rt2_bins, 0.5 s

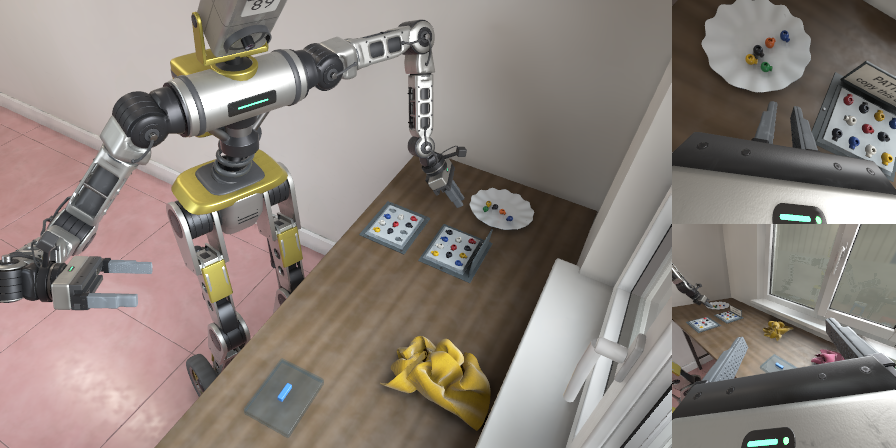R 355 -376 1095, 54 84 -7, 80 -48 36, 110. L 284 567 796, 52 39 -76, 61 -80 1, 21. Base. Camera 1053 -510 1821, -58 47 -67, 60 80 4

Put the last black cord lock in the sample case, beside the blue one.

0 128 128 128 128 128 128 0 151 187 124 133 123 180 207 128 128 128
